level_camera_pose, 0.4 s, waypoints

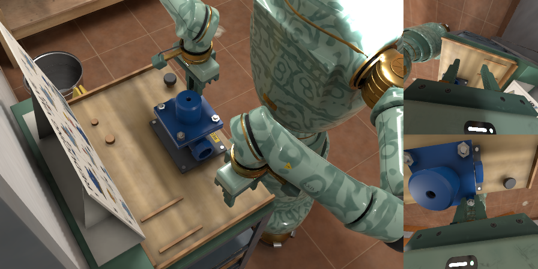R 16 766 612, 1 100 1, -61 0 79, 17. L 109 737 334, 1 100 -1, -78 0 -62, 50. Base. Camera 898, 4 84 53, 100 -4 0
R504691403501600501439500579017 L527684334501600499422500438050 B500500500

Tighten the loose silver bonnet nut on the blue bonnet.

R504692403500600501434500575000
